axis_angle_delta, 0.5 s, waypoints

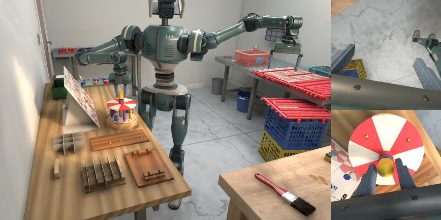R 370 -130 173, 1 0 -100, -22 98 0, 35. L 197 670 373, 0 0 -100, 0 -100 0, 110. Base. Camera 1482 478 642, -87 -27 -40, -31 95 3

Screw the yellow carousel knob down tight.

right position: 0.0 0.0 0.0; rotation: 0.00 0.01 1.00 60.1
base: 0.0 0.0 0.0
